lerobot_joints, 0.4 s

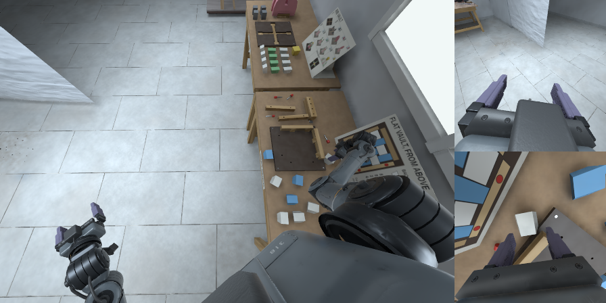R joints 0 16 88 71 -19 -87 -79, 78 -723 83, 0 0 -100, -18 98 0, 63. L joints -21 25 5 130 10 -50 13, 485 391 356, 86 25 -44, 20 -97 -17, 94. Torso joints 578. Base. Head -36 69. Camera 205 -33 926, 29 -21 -93, -59 -81 0
{"right_j1.pos": -0.3, "right_j2.pos": 16.1, "right_j3.pos": 87.8, "right_j4.pos": 70.5, "right_j5.pos": -19.4, "right_j6.pos": -86.7, "right_j7.pos": -78.7, "right_grip.pos": 67, "left_j1.pos": -21.4, "left_j2.pos": 24.6, "left_j3.pos": 5.1, "left_j4.pos": 130.0, "left_j5.pos": 9.6, "left_j6.pos": -50.5, "left_j7.pos": 12.8, "left_grip.pos": 100, "t1.pos": 578.4, "forward.pos": 0.0, "left.pos": 0.0, "turn_left.pos": 0.0, "pan.pos": -36.2, "tilt.pos": 68.8}

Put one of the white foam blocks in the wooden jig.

{"right_j1.pos": -1.4, "right_j2.pos": 18.3, "right_j3.pos": 87.8, "right_j4.pos": 65.9, "right_j5.pos": -19.0, "right_j6.pos": -83.8, "right_j7.pos": -79.2, "right_grip.pos": 67, "left_j1.pos": -21.4, "left_j2.pos": 24.6, "left_j3.pos": 5.0, "left_j4.pos": 130.0, "left_j5.pos": 9.9, "left_j6.pos": -50.5, "left_j7.pos": 12.6, "left_grip.pos": 100, "t1.pos": 578.4, "forward.pos": -0.2, "left.pos": -0.2, "turn_left.pos": 0.0, "pan.pos": -36.2, "tilt.pos": 68.8}
